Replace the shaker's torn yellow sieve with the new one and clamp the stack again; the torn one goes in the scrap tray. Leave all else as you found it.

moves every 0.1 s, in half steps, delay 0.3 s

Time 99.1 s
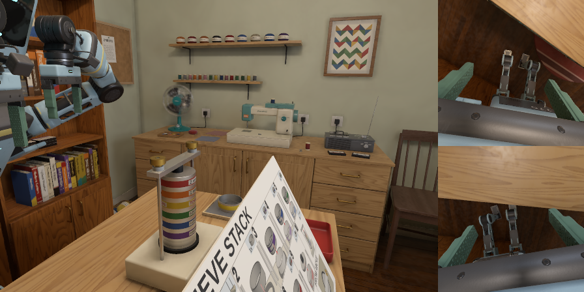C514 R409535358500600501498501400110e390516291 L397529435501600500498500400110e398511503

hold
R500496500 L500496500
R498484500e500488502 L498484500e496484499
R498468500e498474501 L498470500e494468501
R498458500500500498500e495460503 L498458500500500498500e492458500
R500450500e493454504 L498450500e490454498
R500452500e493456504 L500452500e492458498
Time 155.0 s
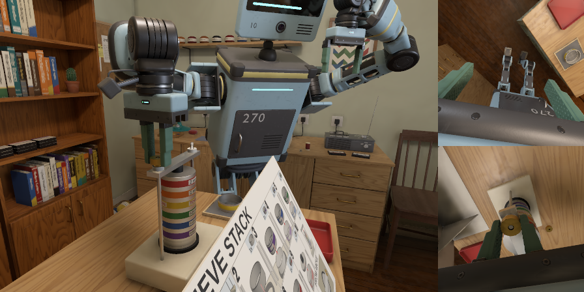C514 R473543371500600501408500539028e442499441 L599497470500600499404500471110e662478496

R499500498500478500500
hold
hold
R499500498500510500515
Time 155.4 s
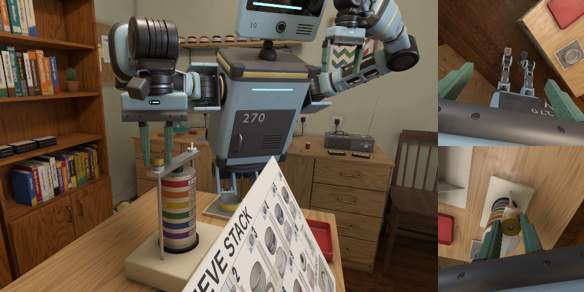C514 R473543371500600501402500482028e442500441 L599497470500600499404500471110e662478496

R499500498500524500509
R498500500498558500500e495492505
R500500500500592500500
R502498500500606500500
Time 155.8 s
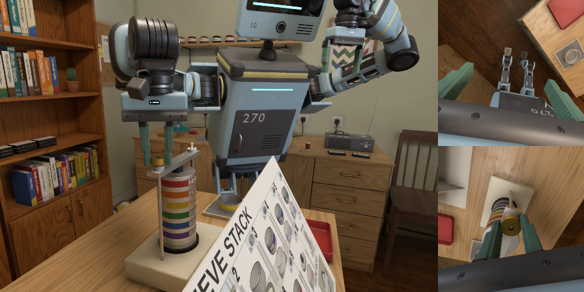C514 R472543371500600501401500486035e442500440 L599497470500600499404500471110e662478496

R502500500500608500500
R500500500500608500500
R500500500500608500500
R500500500500610502500e500494502
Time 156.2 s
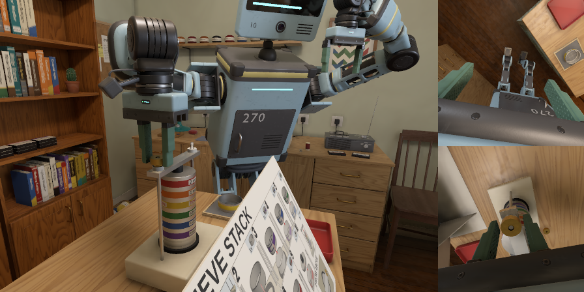C514 R473543371500600500414500551037e442499441 L599497469500600499404500471110e662478496

R500500500501610502500
R500500500500608500500
R500500500500608500500
R500500500500610500500
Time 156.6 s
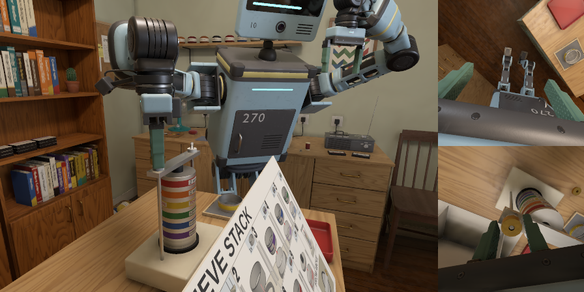C514 R472543371500600500481500598037e442499441 L599497469500600499404500471110e662478496

R500500500500610500500e500490502
R500500500500608502500
R500498500500608502500
R500502500500608500500
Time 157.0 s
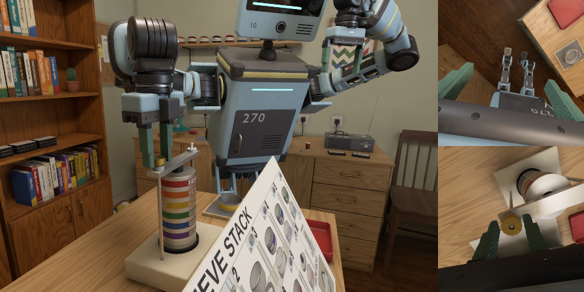C514 R472543371500600500559500580037e442499441 L599497469500600499404500471110e662478496

R500500500500610500500
R500500500500610500500
R500500500500608500500
R500500500501608502500
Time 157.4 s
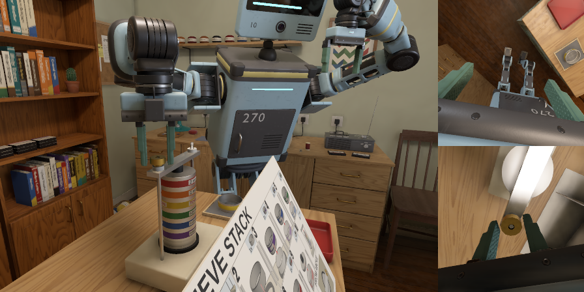C514 R472543371500600500599500510037e442497441 L599497469500600499404500471110e662478496

R500500500501610502500e504490499
R500500500500610500500
R500498500500608500500
R500500500500608500500
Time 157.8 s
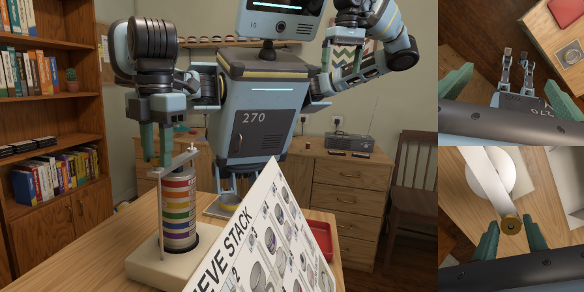C514 R472543371500600501575501433037e442498441 L599497469500600499404500471110e662478496

R500502500500610502500
R500500500501610502500
R502500500500600500478e502490499
R502500500500554500500
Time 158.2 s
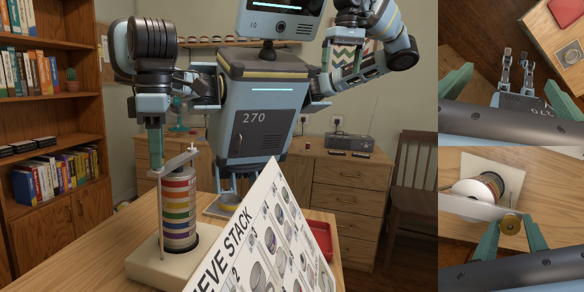C514 R472543371500600500501500400037e442496441 L599497469500600499404500471110e662478496

R498500500500500500500
R498500500500448500500
R498500500500408498500
R498500500500392498500
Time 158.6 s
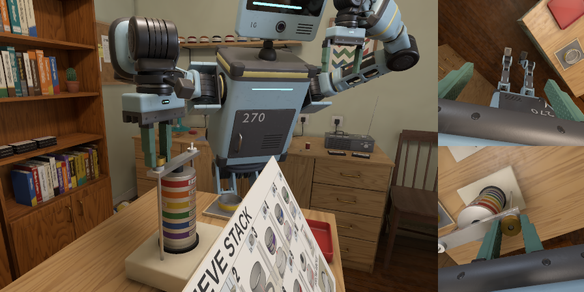C514 R473543371500600500449500414029e442495441 L599497470500600499404500471110e662478496

R499500498500392500500
R499500498500392500500
R499500498500390498500
R499500498500390498500
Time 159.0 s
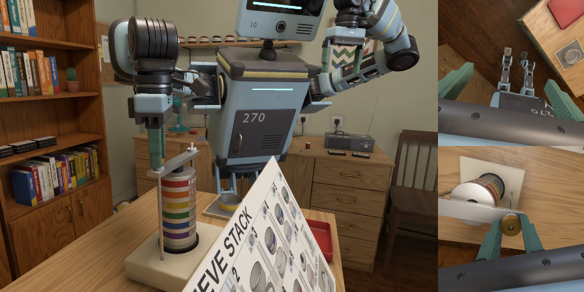C514 R473543371500600501514501401029e442496441 L599497470500600499404500471110e662478496

R499500498498392500500e497494503
R499500498498392500500
R499500498499390498500
R499500498499390498500
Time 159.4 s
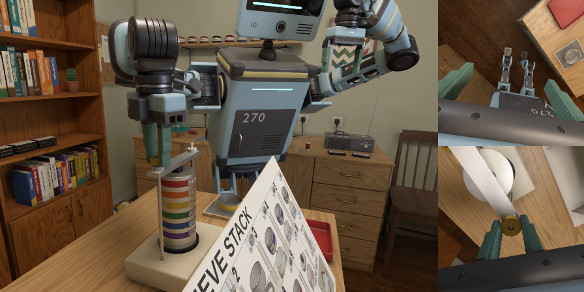C514 R473543371500600501583501444029e442498441 L599497470500600499404500471110e662478496

R499500498500390498500
R499500498500392498500
R499500498499392498500
R500500498500390498500
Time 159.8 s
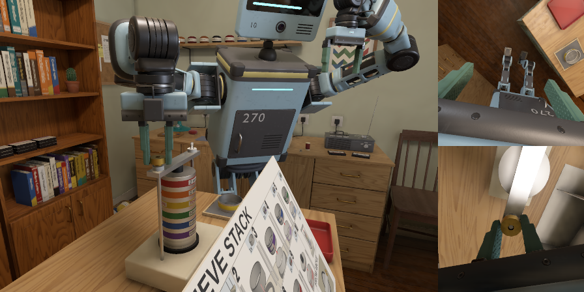C514 R472543371499600500597500524029e442497441 L599497470500600499404500471110e662478496

R500500498500390498500e500500502
R500500498500392498500
R499500498500392498500
R499500498500390498500
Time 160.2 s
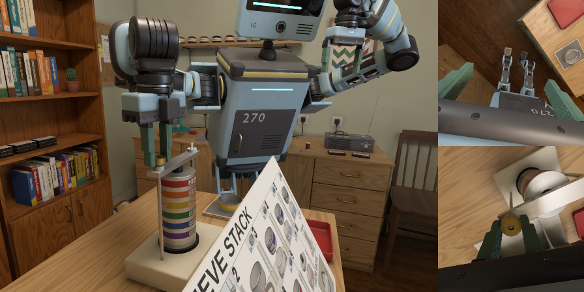C514 R472542371499600500548500588029e442499441 L599497470500600499404500471110e662478496

R500498498500390498500
R500498498500392498500e502496499
R500498500500392498500
R498498500500390500500
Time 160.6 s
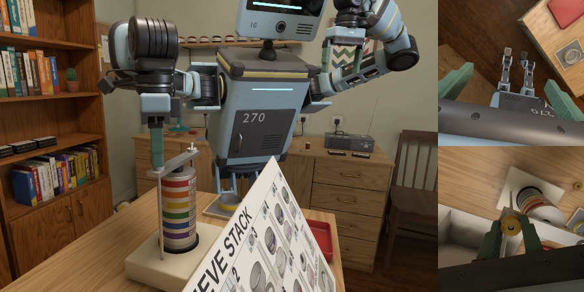C514 R472542371500600500467500595029e442499441 L599497470500600499404500471110e662478496

R498498500500390500500
R500498500500390500500
R500498500500400498500
R500498500500438498500
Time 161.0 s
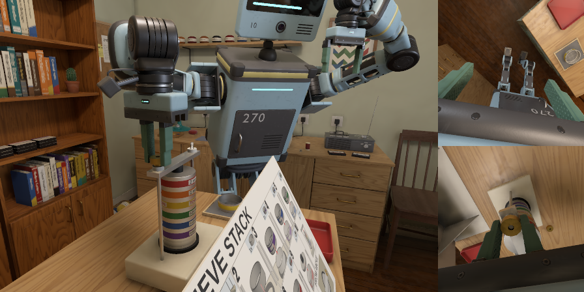C514 R472542371500600500408500540029e442499441 L599497469500600499404500471110e662478496

R498500500500478500500
hold
hold
R498500500500508500515
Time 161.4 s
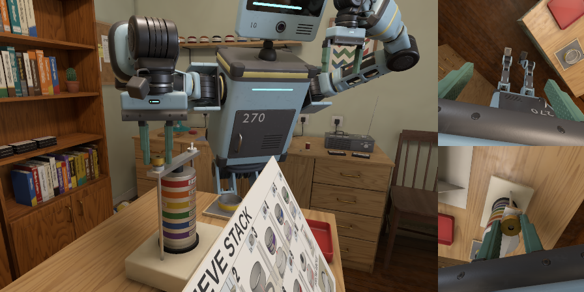C514 R473542371500600500402500482029e442500441 L599497469500600499404500471110e662478496

R498500500500522500508e500492502
R500500500500556500500
R502498500500590500500
R502500500500606500500
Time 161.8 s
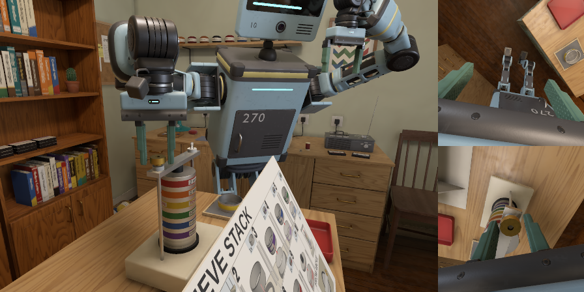C514 R472542371500600501401500486044e442500441 L599497469500600499404500471110e662478496

R500500500500610500500
R500502500500610500500
R500500500500610502500e500494502
R500500500500610502500
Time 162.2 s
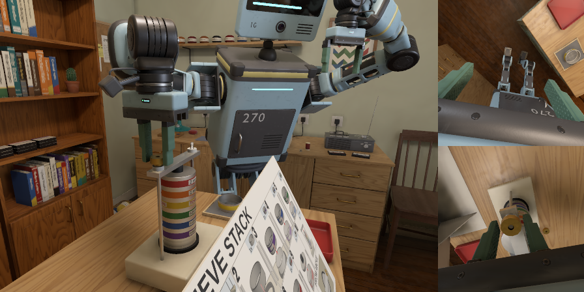C514 R472542371500600500414500551037e442499441 L599497469500600499404500471110e662478496

R500500500500608500500
R500500500500608500500
R500500500500610500500
R500500500500610500500e500494500
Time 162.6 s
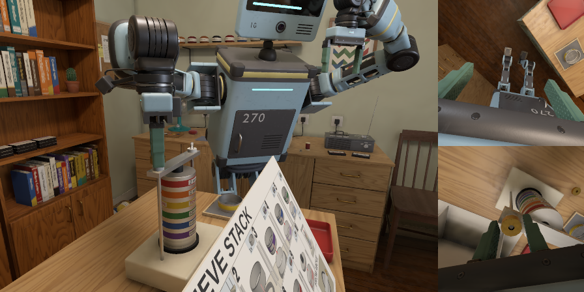C514 R472542371500600500480500598037e442499441 L599497469500600499404500471110e662478496

R500500500500608500500
R500498500500608500500
R500498500500610500500
R500500500501610502500
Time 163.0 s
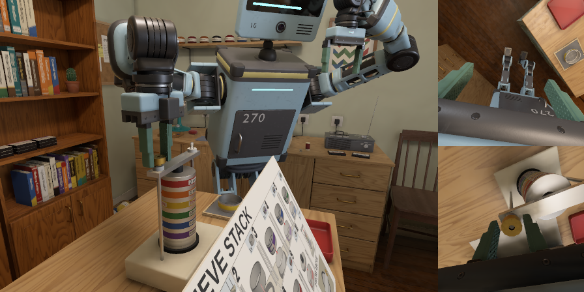C514 R472542371500600500559500580037e442498441 L599497469500600499404500471110e662478496

R500502500501608502500e501494502
R500502500500608500500
R500498500500610500500
R500500500500610502500
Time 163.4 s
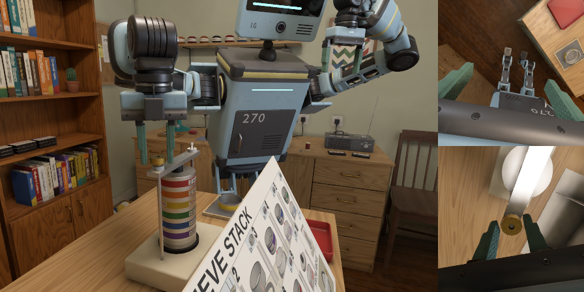C514 R472542371500600501599500510037e442498441 L599497469500600499404500471110e662478496

R500500500500608502500
R500500500500608500500e500494500
R500500500500608500500
R502500500502608500500
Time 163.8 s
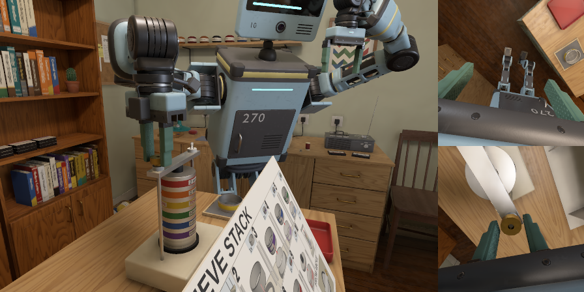C514 R472542371500600500574500433037e442497441 L599497469500600499404500471110e662478496

R500500500502610500500
R500500500500610502500e500494502
R500500500500600502479
R500500500500554500500
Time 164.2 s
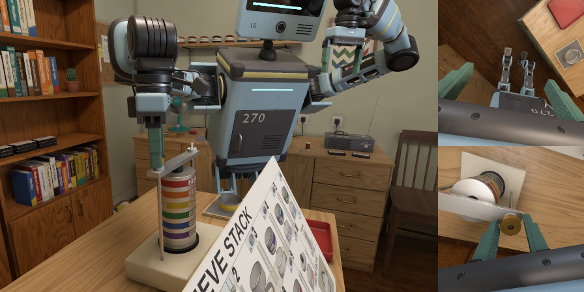C514 R472542371500600501501501400037e442497441 L599497469500600499404500471110e662478496

R500500500500500500500
R500500498500448500500
R500500498500408498500
R500500498500392498500
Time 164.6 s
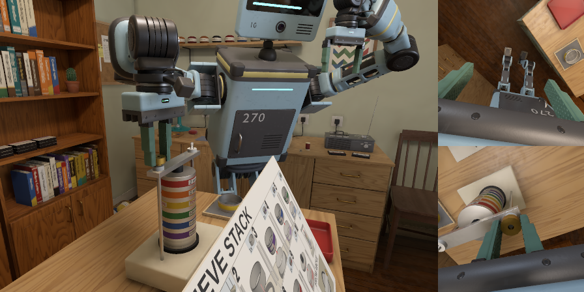C514 R472542371500600500449500414029e442496441 L599497470500600499404500471110e662478496

R500500498500390500500e499496504
R500500498500390498500
R500500500500390498500
R500500500499390498500
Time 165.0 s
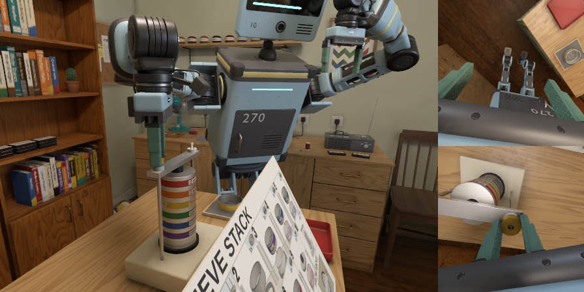C514 R472542371500600500514501401029e442497441 L599497470500600499404500471110e662478496

R500500500499390498500
R500500498500390498500
R500500498500392498500
R500500498499392498500e497498503
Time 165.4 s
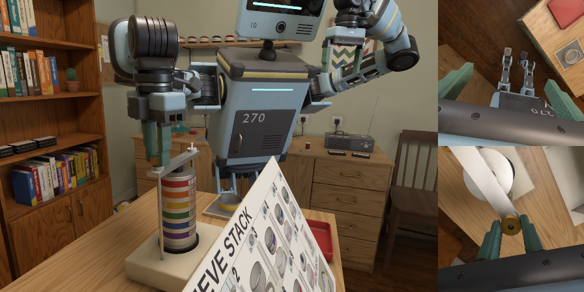C514 R472542371500600501583500444029e442497441 L599497469500600499404500471110e662478496

R498500500499390498500
R498500500499392498500
R498500500500390498500
R498500500500390498500
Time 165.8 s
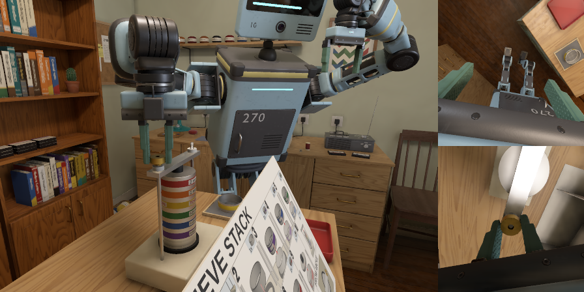C514 R472542371499600501597500523029e442497441 L599497470500600499404500471110e662478496

R498500500500392498500
R498500500500392498500
R498500500500392498500e500494500
R498500500500390498500
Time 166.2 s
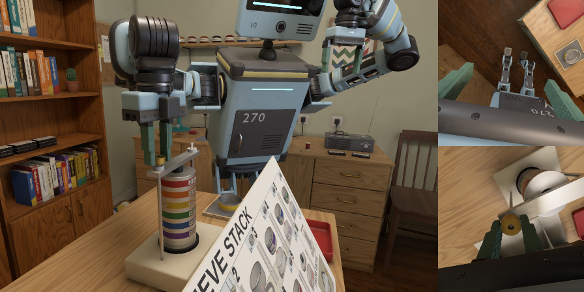C514 R473542371499600500548500588029e442498441 L599497470500600499404500471110e662478496

R498500500502390499500
R499500498502390500500
R499500498500392500500
R499500498500392500500
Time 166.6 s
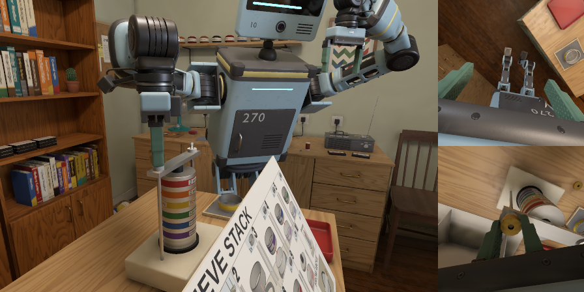C514 R473542371500600500478500597029e442498441 L599497470500600499404500471110e662478496

R499500498500390500500
R499500498500390500500
R499500498500400500500
R499500498500438498500
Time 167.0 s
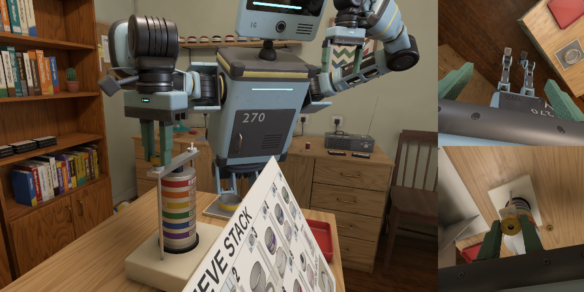C514 R473542371500600500408500540029e442499441 L599497470500600499404500471110e662478496

R499500498500478498500e500494502
hold
hold
R499500498500508500514
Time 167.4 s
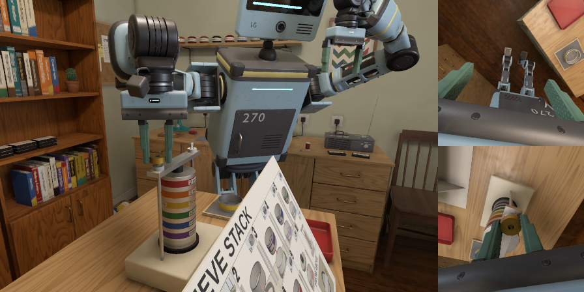C514 R473542371500600501402500482029e442500441 L599497470500600499404500471110e662478496

R499500498500522500508
R500500500500558500500
R502500500500592500500
R500500500500606500500
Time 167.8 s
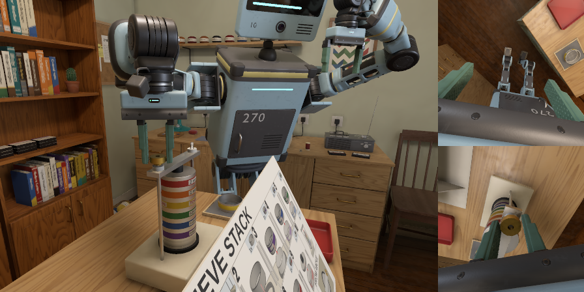C514 R472542371500600501401500486040e442499441 L599497470500600499404500471110e662478496

R500500500500608500500
R500500500500610502500e500492502
R500500500500610502500
R500500500500608500500
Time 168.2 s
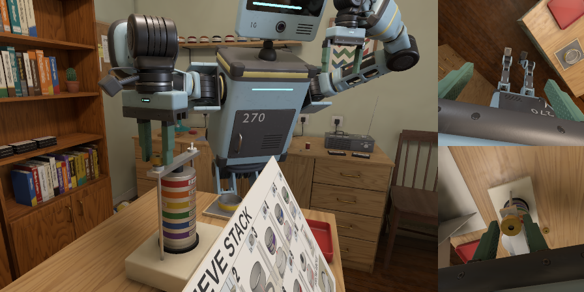C514 R472542371500600501414500551037e442499441 L599497469500600499404500471110e662478496

R500502500500608500500
R500500500500610500500
R500500500500610502500
R500500500500608502500
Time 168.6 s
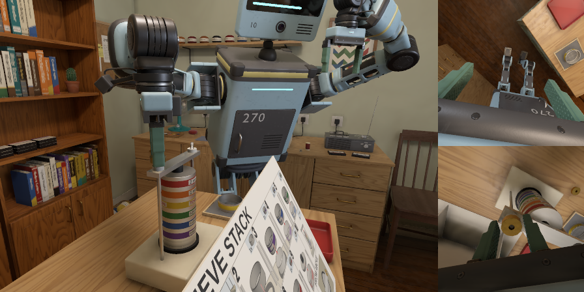C514 R472542371500600501480500598037e442498441 L599497469500600499404500471110e662478496

R500500500500608500500e500494500
R500500500500608500500
R500498500500610500500
R500500500500610500500
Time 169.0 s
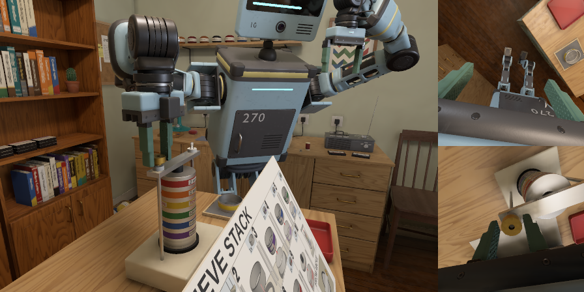C514 R472542371500600500559500581037e442499441 L599497469500600499404500471110e662478496

R500500500500608500500e500494500
R500500500501608502500
R500500500501610502500
R500502500500610500500
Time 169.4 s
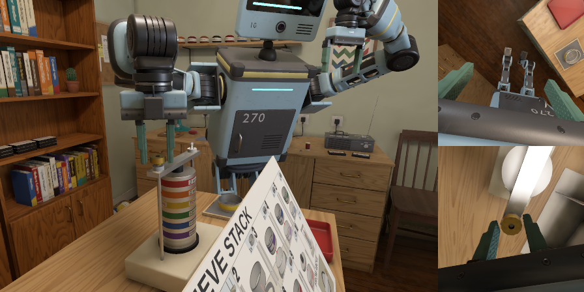C514 R472542371500600500599500510037e442498441 L599497469500600499404500471110e662478496

R500500500500608500500
R500498500500608502500e499492504
R500500500500608502500
R502500500500608500500
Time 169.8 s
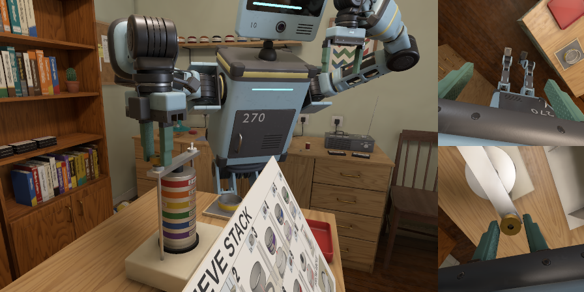C514 R472542371500600500574500433037e442497441 L599497469500600499404500471110e662478496

R500500500502610500500
R500500500502610500500
R500500500500600500478e500494500
R500500500500554500500
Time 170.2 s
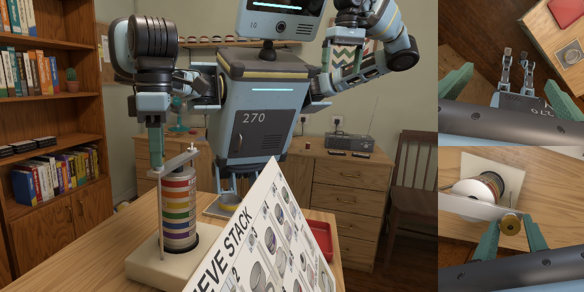C514 R472542371500600500501500400037e442496441 L599497469500600499404500471110e662478496

R500500500500500500500
R498500500500448500500
R498500500500408500500
R498500500498392500500
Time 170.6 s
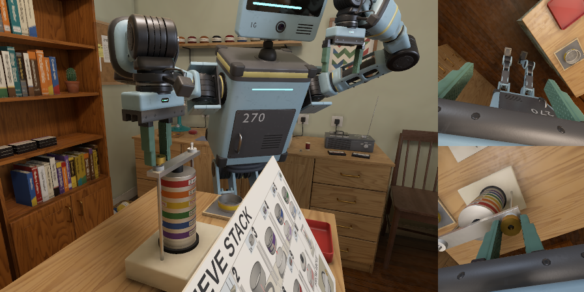C514 R472542371500600501449501414029e442496441 L599497470500600499404500471110e662478496

R499500498498390500500
R499500498500392500500e502496500
R499500498500392500500
R499500498500390498500
